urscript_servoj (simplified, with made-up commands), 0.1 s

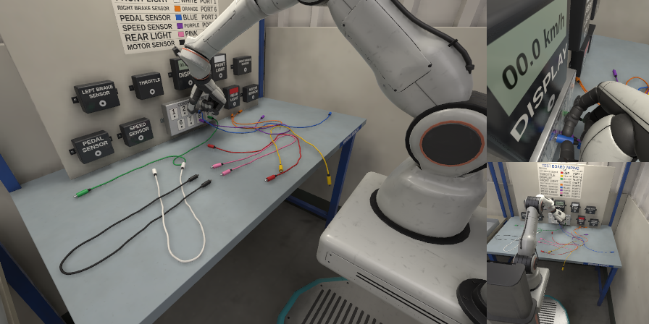R joints 0 42 76 -51 52 111, 844 -80 92, 46 20 -87, 0 -98 -22, 0, tips 24 52 154, 31 78 156, 9 62 98, -14 57 87, -30 56 79. Torso joints 488. Base. Camera 85 503 422, 57 -64 -52, -76 -65 -2
servoj([-0.0026, 0.7271, 1.3289, -0.8971, 0.9108, 1.9418])
rq_move(255)
set_thumb([0.024, 0.052, 0.154])
set_index([0.031, 0.078, 0.156])
set_middle([0.009, 0.062, 0.098])
set_ring([-0.014, 0.057, 0.087])
set_little([-0.030, 0.056, 0.079])
set_torso([0.488])
set_base([0.000, 0.000, 0.0000])

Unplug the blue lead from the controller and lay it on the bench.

servoj([-0.0044, 0.7261, 1.3288, -0.8982, 0.9090, 1.9414])
rq_move(254)
set_thumb([0.026, 0.069, 0.145])
set_index([0.030, 0.060, 0.146])
set_middle([0.009, 0.062, 0.094])
set_ring([-0.014, 0.058, 0.083])
set_little([-0.030, 0.057, 0.076])
set_base([0.000, 0.000, 0.0004])
